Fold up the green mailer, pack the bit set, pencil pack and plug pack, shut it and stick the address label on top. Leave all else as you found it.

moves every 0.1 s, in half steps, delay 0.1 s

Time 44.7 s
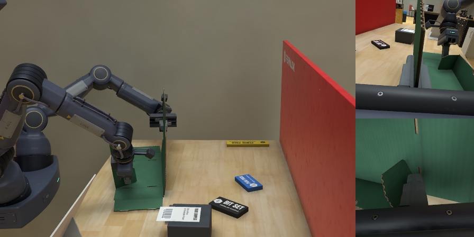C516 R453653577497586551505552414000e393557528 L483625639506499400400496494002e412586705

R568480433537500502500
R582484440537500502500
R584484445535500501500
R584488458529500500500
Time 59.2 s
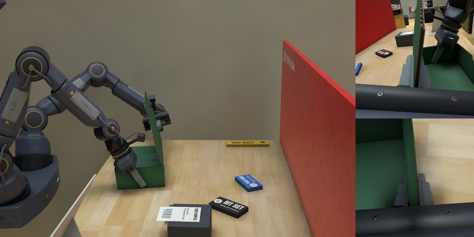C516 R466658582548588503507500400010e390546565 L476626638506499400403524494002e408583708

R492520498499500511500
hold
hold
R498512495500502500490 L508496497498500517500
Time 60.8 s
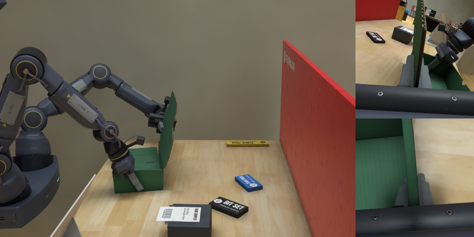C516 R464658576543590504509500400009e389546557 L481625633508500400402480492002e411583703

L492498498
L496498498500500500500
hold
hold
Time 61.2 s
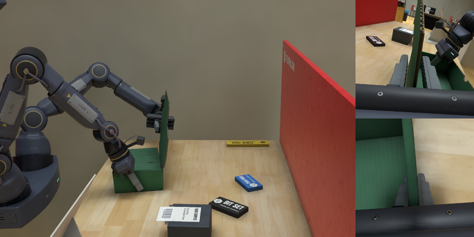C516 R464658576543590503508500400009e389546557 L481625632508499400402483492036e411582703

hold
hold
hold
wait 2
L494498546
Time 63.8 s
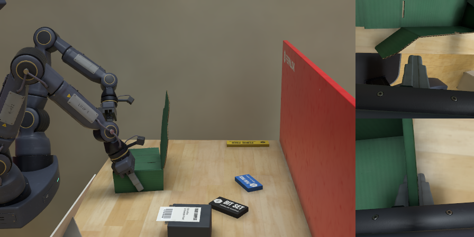C516 R464658576543590503507500400009e390546557 L425635639504587451507450413000e360540688

L484502488
hold
hold
L503540504
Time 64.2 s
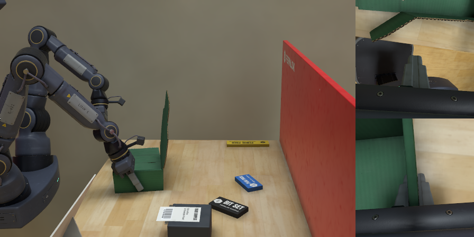C516 R464658576543590503507500400009e389546557 L421636636503591458507458410000e360540688

L508578511500502500500
L518576527
L529556545
L544536552
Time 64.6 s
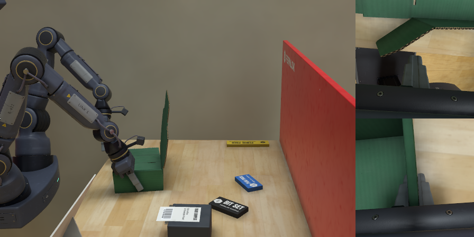C516 R464658576543590503507500400009e389546557 L426651641503591458506458410000e372543687

L558522546
L572516526
L578514504
L570508474
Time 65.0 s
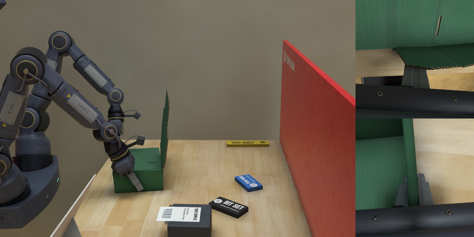C516 R464658576543590503507500400009e389546557 L441656647502590457506457410000e385548686

L560502449
L538498430
L512498419e522502455
L483498421
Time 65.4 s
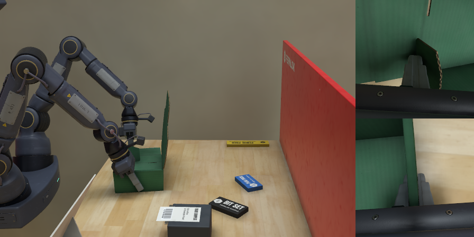C516 R464658576543590503507500400009e389546557 L449656634502591458506458410000e393550679

L462498431
L471498459
hold
hold
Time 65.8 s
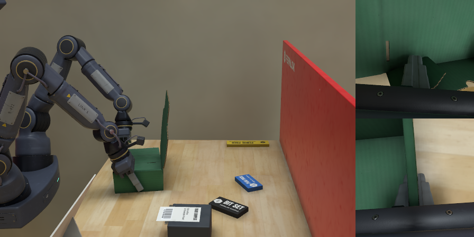C516 R464658576543590503508500400009e389546557 L444656624503591458506458410000e392549674

hold
hold
hold
L519496538498500499500
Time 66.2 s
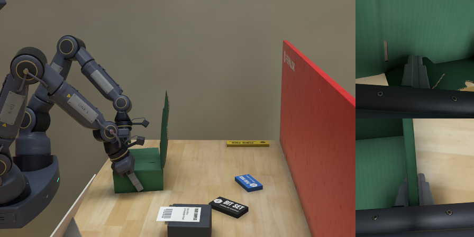C516 R464658576543590503508500400009e389546557 L444656624503591458506458410000e392549675

L538490578494500499500
L524480594480500499500
L508472590470500497500
L526474584466500497500
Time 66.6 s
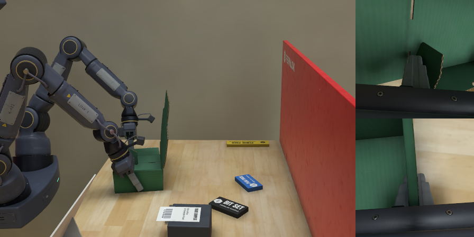C516 R464658576543590503508500400009e389546557 L450653640503586449506449414000e390551688

L558480574463500498500
L576482572461500497500
L578484568464500496500
L578488551472500498500
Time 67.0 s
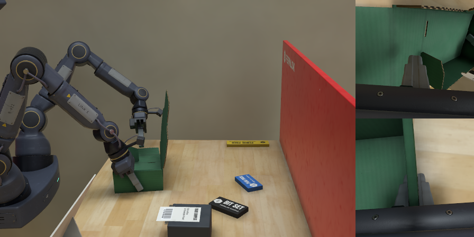C516 R464658576543590503508500400009e389546557 L465648659505566425504425434000e397563701

L580496532480500499500
L580502509487500500500
L569506491492500498500
L540508464
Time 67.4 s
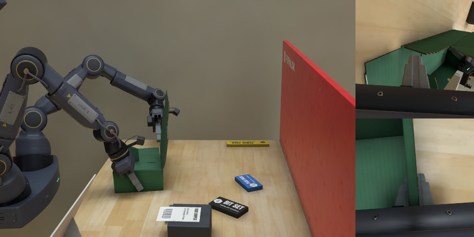C516 R464658576543590503507500400009e389546557 L480648663505558419504418442000e409578702

L510508443500498500500
L473506445
L446504456504498497500
L435502464513498491500
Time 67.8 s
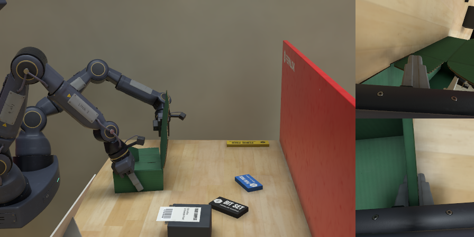C516 R464658576543590503508500400009e389546557 L477650652506558419504418442000e407574700

L437500461522500486500
L447500448532498480500
L464500441538496476500
L481498433543494474500
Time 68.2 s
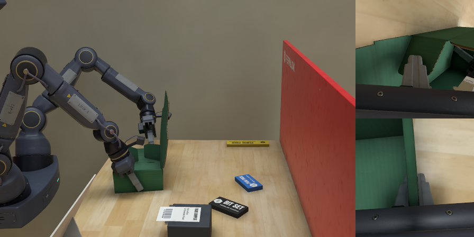C516 R464658576543590504508500400009e390546557 L467650643516571431496431428000e397559694

L502498432544492472500
L528498433539490470500
L543496443530490470500
L530496466516494481500
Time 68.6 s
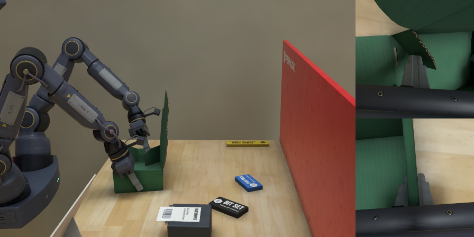C516 R464658576543590503507500400009e390546557 L470650629536582456489457411000e394551676

L511496485
hold
L502500501
hold
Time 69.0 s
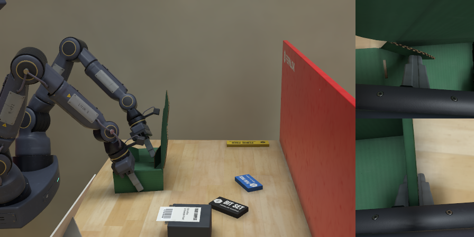C516 R464658576543590503507500400009e390546557 L473650626541582460488461409000e394550673

L491498509498500504500
L468498538489502519500
L455498567480506533500e492508563
L472494582475508534500
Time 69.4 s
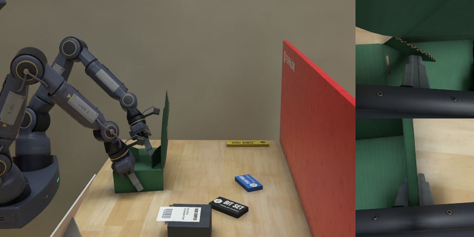C516 R464658576543590503507500400009e390546557 L467650634529583453492453412000e393551681

L488488585474506532500
L486490589478504523500
L480490592482502514500
L473488589486502511500
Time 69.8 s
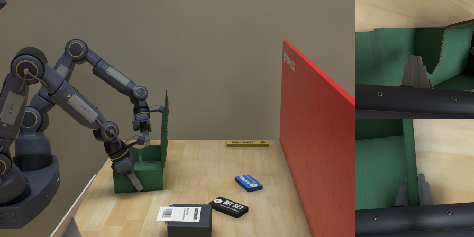C516 R464658576543590503508500400009e390546557 L465648651514579440498440420000e393555693

L470490590489502510500
L470492590488502507500
L470492590487500509500
L471496584489500510500
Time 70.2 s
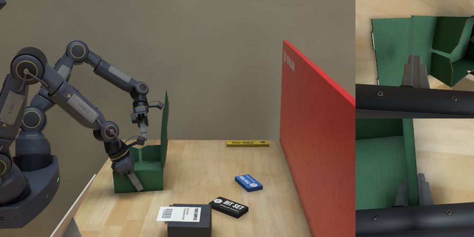C516 R464658576543590503508500400009e390546557 L458646673508572431503431428000e390558701

R501504498503500499500 L476506568490502506500
R499506497507500499500 L486526538494502504500
R499504497512500499500 L495544511
R499504497514500498500 L499552497
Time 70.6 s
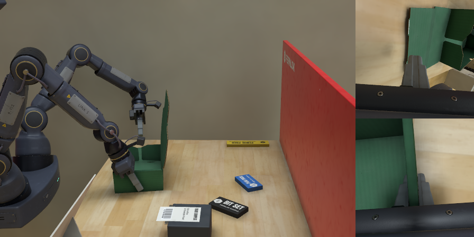C516 R464658576542590507508504400009e390547553 L455651683505569428504428431000e392563706

R499504497514500498500 L498546495
L497526496
hold
hold
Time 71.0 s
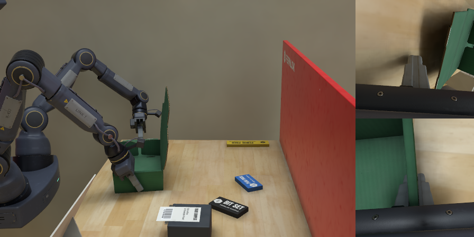C516 R464658576542590512508510401009e390548548 L455658682505569428505428431000e395566708

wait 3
L499498497
hold
hold
L501498479
